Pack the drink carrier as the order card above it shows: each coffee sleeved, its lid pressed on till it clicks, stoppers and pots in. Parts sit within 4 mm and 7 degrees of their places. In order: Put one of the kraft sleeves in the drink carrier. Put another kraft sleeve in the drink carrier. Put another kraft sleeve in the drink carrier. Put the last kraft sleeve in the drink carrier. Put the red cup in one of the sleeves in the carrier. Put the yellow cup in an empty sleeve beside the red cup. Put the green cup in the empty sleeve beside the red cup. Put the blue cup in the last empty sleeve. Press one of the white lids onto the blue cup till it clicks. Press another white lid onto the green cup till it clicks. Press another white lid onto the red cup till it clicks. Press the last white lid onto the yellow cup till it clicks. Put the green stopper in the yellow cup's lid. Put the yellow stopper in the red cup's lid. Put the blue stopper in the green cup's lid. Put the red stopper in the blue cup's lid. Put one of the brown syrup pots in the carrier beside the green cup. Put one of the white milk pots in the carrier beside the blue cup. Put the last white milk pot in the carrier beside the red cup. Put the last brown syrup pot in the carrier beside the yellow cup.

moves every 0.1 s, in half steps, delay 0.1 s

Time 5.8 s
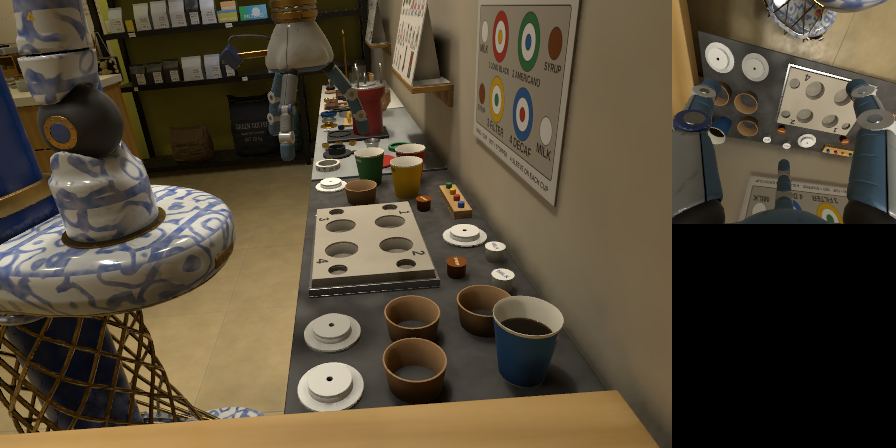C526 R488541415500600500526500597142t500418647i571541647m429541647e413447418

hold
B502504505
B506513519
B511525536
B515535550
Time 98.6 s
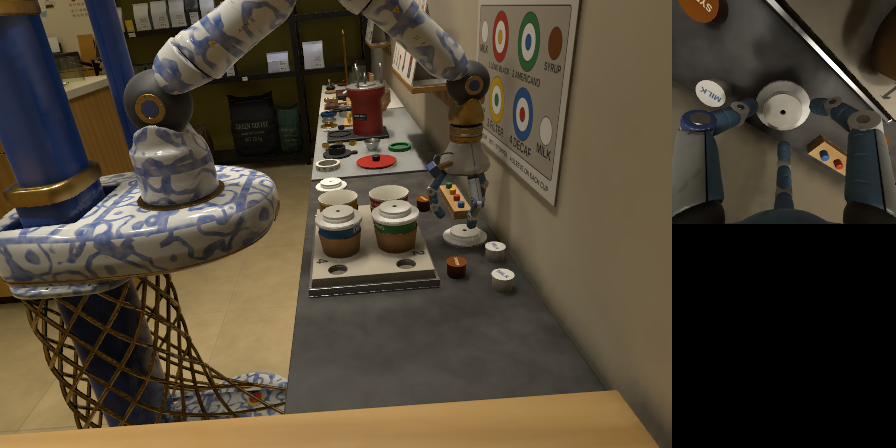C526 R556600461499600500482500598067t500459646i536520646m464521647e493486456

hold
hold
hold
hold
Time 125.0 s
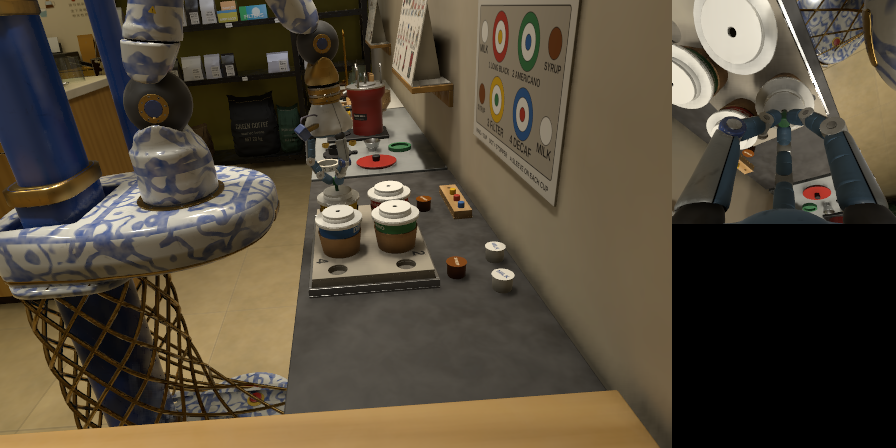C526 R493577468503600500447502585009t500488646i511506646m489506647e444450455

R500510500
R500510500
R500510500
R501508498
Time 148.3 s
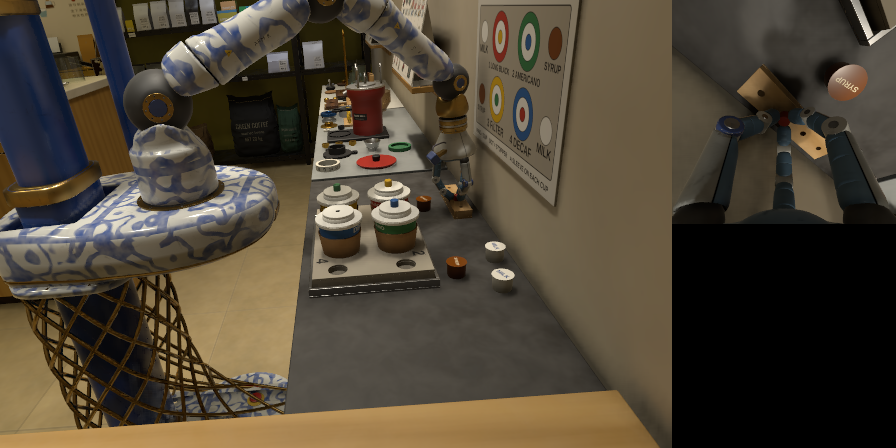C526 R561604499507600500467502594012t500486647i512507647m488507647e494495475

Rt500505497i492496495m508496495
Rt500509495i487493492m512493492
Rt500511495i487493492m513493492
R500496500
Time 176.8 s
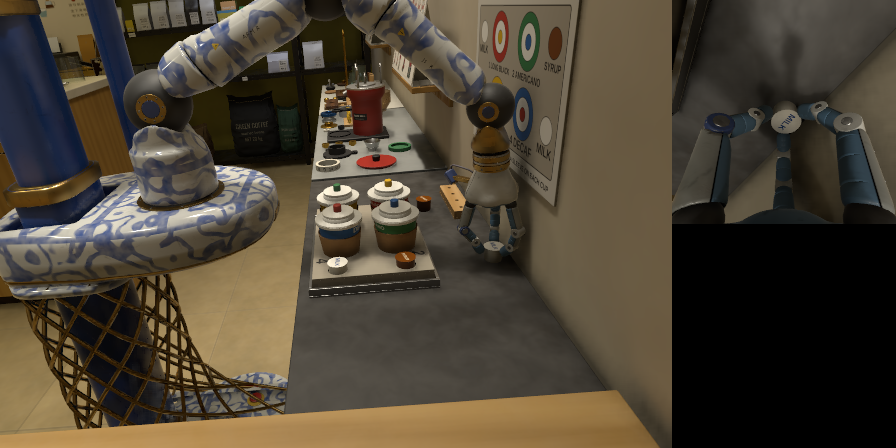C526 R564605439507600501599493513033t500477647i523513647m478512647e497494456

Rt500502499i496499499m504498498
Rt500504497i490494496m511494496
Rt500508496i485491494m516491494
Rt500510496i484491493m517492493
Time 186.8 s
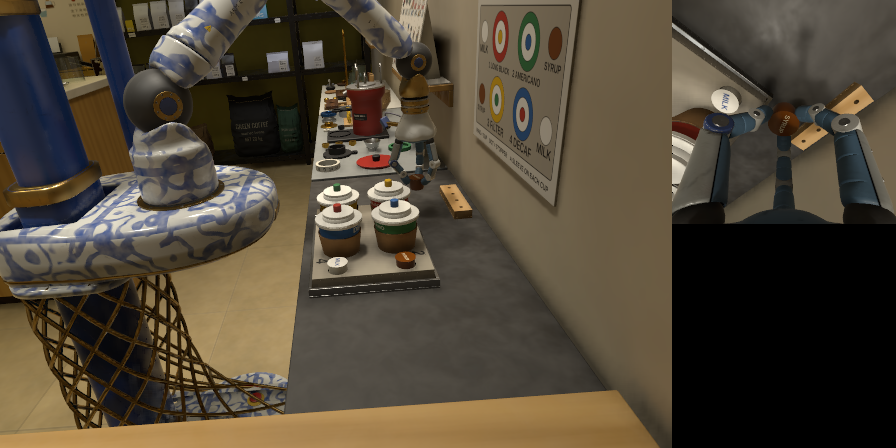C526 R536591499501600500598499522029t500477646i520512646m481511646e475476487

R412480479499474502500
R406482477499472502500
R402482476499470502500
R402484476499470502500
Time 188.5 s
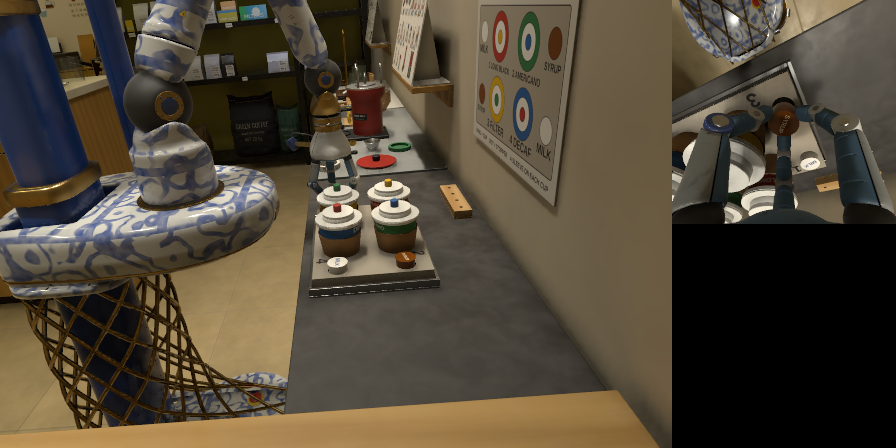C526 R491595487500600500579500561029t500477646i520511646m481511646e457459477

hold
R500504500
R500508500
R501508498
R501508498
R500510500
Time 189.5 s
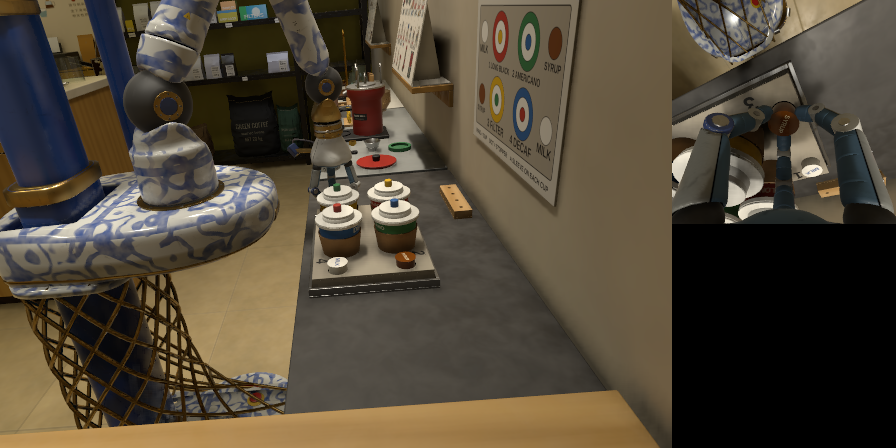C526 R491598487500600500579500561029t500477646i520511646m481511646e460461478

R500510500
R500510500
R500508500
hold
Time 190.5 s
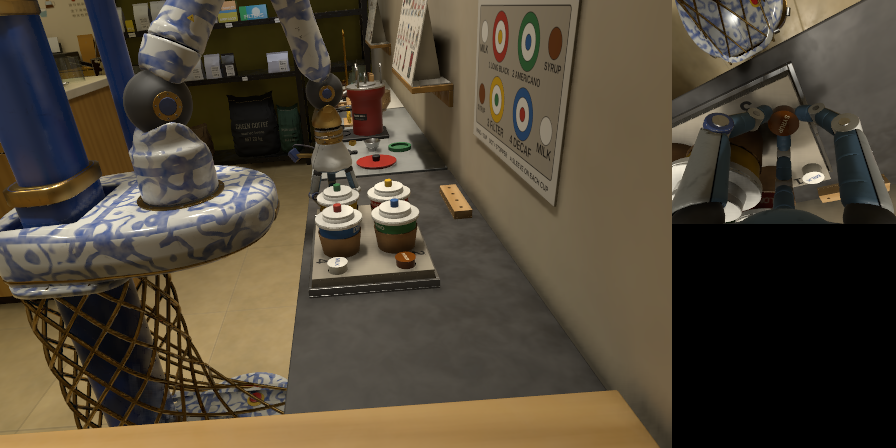C526 R491601487500600500579500561031t500476646i520512646m480511647e462463478

Rt500498500i502501500m498501500
Rt500497500i502501500m498501500
Rt500495500i505503500m494503500
hold
hold
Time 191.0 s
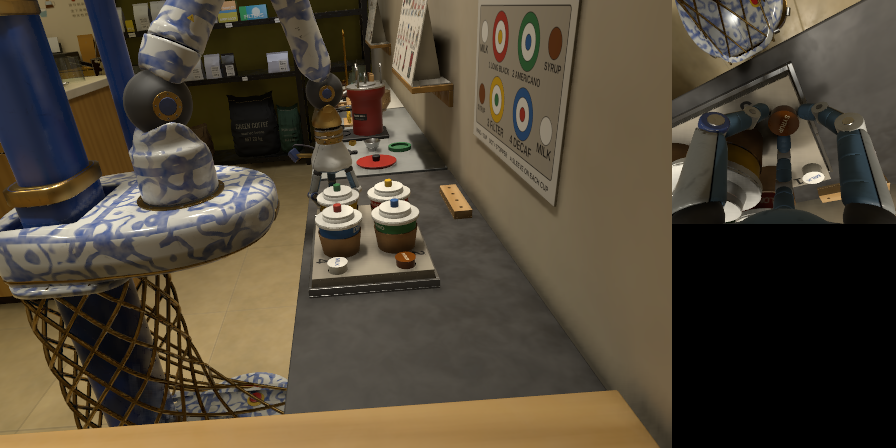C526 R491601487500600500579500561040t500471647i524514646m476514647e462463478

hold
hold
R500498500
hold
hold
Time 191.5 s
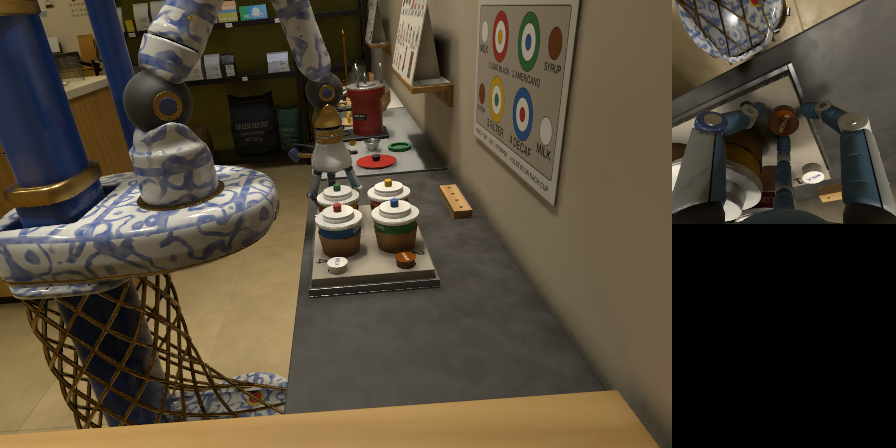C526 R491601487500600500579500561046t500469647i527515646m473515647e462463478

R500490500
R500474500
R498452499
R500428500
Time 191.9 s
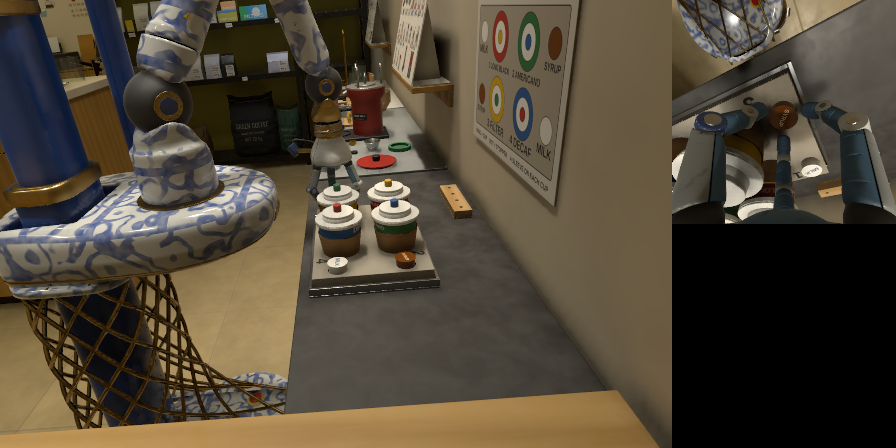C526 R491597487500600500579500561046t500469647i527515646m473515647e460461478

R500412500
R499406502
R499402508
R498402518
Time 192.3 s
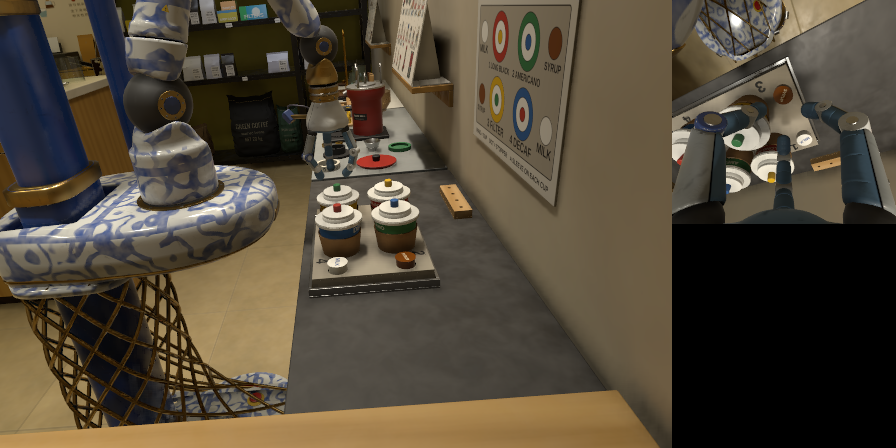C526 R491577488501600501579499561046t500469647i527515646m473515647e445452469

R498408529
R497418537
R496436537
R496456528
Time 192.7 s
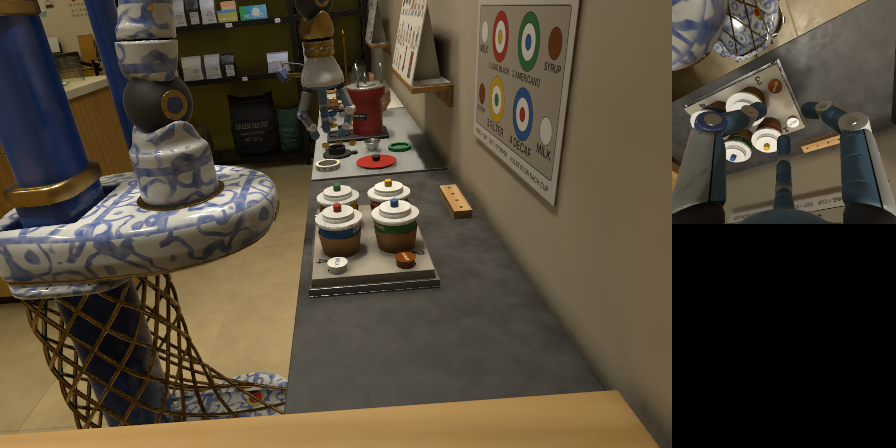C526 R490557494501600500579499561046t500469647i527515646m473515647e433448460

R498474518
hold
hold
hold
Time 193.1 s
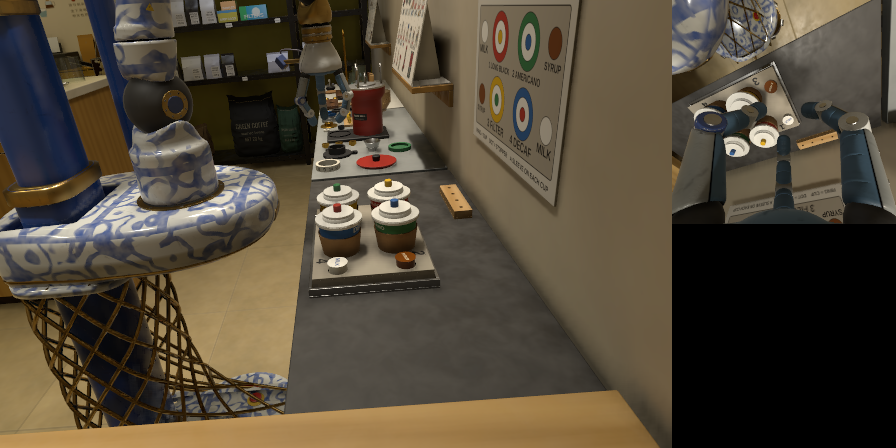C526 R489553497500600500579500561046t500469647i527515646m473515647e432448459

hold
hold
hold
hold
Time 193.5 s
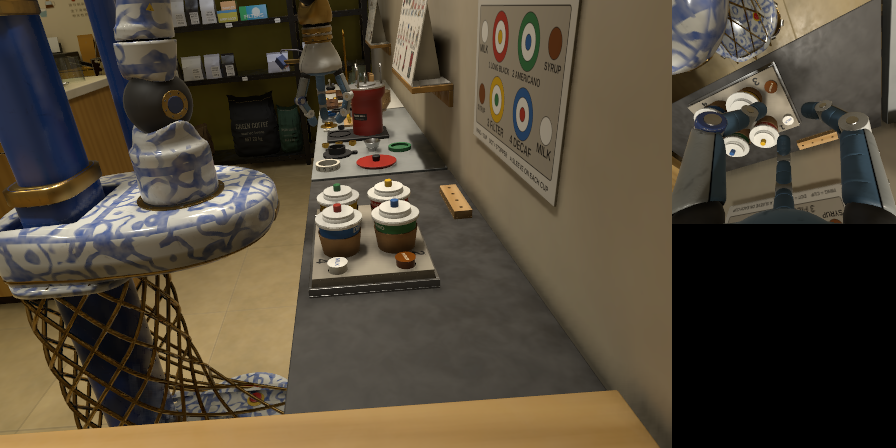C526 R489553497500600500579500561046t500469647i527515646m473515647e432448459

hold
hold
hold
hold
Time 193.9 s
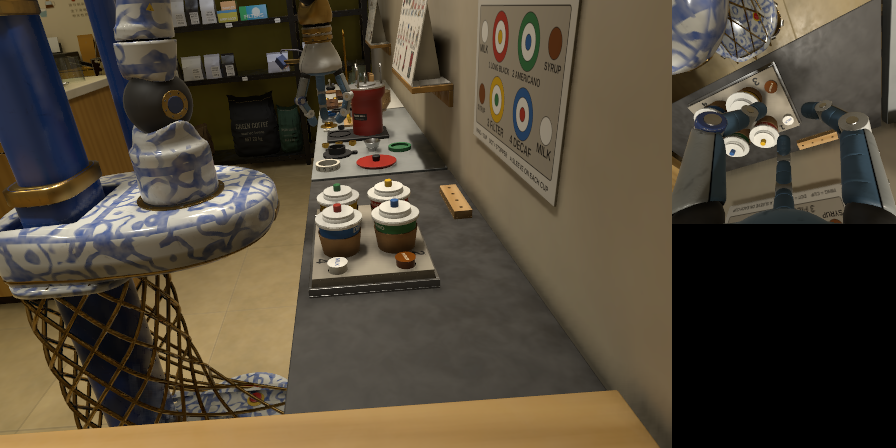C526 R489553497500600500579500561046t500469647i527515646m473515647e432448459

done
